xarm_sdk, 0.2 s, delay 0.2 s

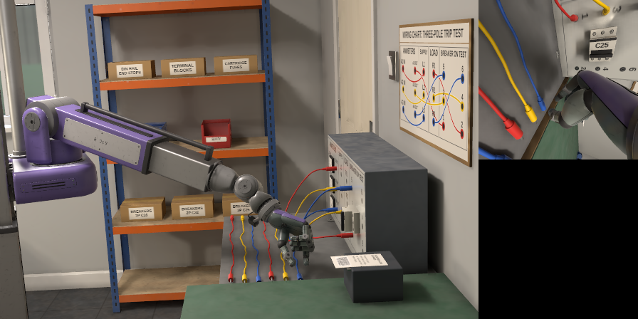R 565 -565 846, -19 -64 -75, 97 -25 -3, 5, tips 15 30 122, 15 65 123, 6 37 86, -9 31 78, -18 32 70. Base. Camera -71 -1974 1391, 32 93 -18, 94 -34 -5
arm.set_servo_cartesian([565.2, -564.8, 846.0, -177.5, 41.5, 77.4])
arm.set_gripper_position(48)
arm.move_thumb(14.7, 30.4, 122.3)
arm.move_index(15.4, 64.5, 122.5)
arm.move_middle(5.7, 36.7, 86.4)
arm.move_ring(-9.0, 31.3, 78.3)
arm.move_little(-18.2, 31.8, 70.3)
base.move(0.0, 0.0, 0.0)

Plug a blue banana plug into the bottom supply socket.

arm.set_servo_cartesian([561.4, -571.6, 839.3, -177.0, 41.9, 74.8])
arm.move_thumb(14.5, 30.4, 122.2)
arm.move_index(15.3, 64.8, 122.8)
arm.move_ring(-9.2, 31.3, 77.9)
arm.move_little(-17.4, 32.0, 70.7)
base.move(-0.1, 0.0, 0.0)
